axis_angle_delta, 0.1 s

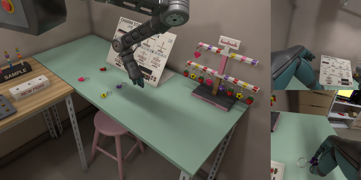R 281 -356 74, 30 -14 -94, -74 -66 -14, 15, tips 15 26 124, 16 68 125, 6 44 63, -10 42 56. L 242 254 328, 15 -84 -52, -92 7 -38, 96, tips 15 12 123, 21 -106 124, 4 -106 125, -13 -107 122. Base. Camera -551 -703 724, 72 33 -61, 41 -91 0

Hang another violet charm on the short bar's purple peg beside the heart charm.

right position: 1.2 -2.4 1.9; rotation: -0.40 -0.91 0.06 10.0; gripper: 0.0; thumb: 0.1 1.2 -0.3; index: 0.2 -1.3 -0.3; middle: 0.0 0.0 0.0; ring: 0.0 -0.1 0.0
left position: 0.0 0.0 0.0
base: 0.0 0.0 0.0
